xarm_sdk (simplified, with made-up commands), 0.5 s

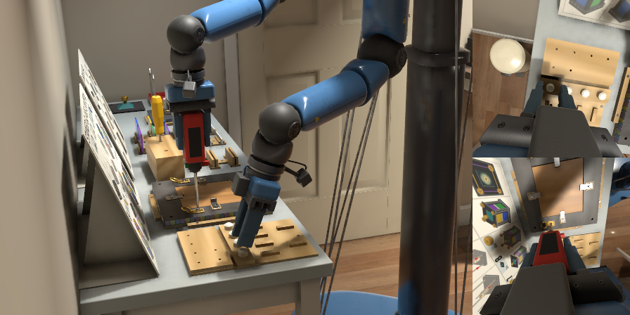R 493 217 182, 0 0 -100, -99 -16 0, 46. L 418 424 55, 34 4 -94, 12 -99 0, 32. Base. Camera 525 1508 585, -9 -94 -33, -99 11 -5
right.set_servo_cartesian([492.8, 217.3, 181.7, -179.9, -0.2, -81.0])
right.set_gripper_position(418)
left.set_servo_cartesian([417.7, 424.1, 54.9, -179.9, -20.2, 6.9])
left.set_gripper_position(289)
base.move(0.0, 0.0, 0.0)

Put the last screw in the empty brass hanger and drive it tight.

right.set_servo_cartesian([493.0, 216.0, 170.2, -179.8, 0.1, -81.0])
right.set_gripper_position(332)
left.set_servo_cartesian([418.8, 424.6, 54.2, -179.9, -20.1, 6.9])
base.move(0.2, 0.2, 0.0)
